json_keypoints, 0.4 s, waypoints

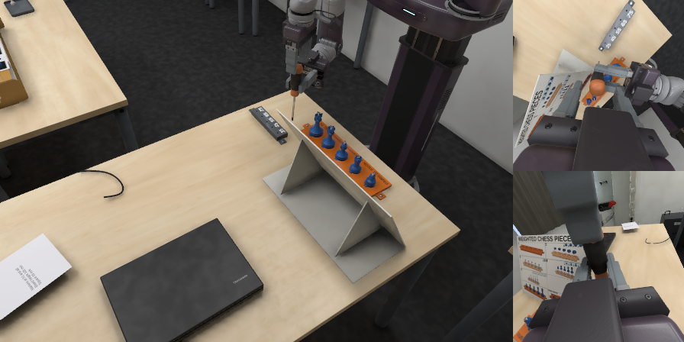R 496 15 254, 90 42 -9, 42 -91 0, 32. L 496 15 328, -1 1 -100, -91 -41 1, 59. Base. Camera 1100 761 942, -36 -56 -75, -85 53 0
{"right": {"points": [387.4, -34.5, 265.1, 485.1, 39.0, 254.0, 506.7, -8.0, 253.9]}, "left": {"points": [496.7, 14.0, 447.9, 459.4, -1.4, 328.1, 531.9, 31.2, 327.7]}, "base": [0.0, 0.0, 0.000]}

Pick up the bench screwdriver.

{"right": {"points": [387.3, -34.5, 265.2, 487.1, 34.5, 254.2, 504.7, -3.6, 254.2]}, "left": {"points": [497.8, 15.8, 413.1, 460.8, 0.3, 293.2, 533.3, 33.0, 293.0]}, "base": [0.0, 0.3, 0.000]}
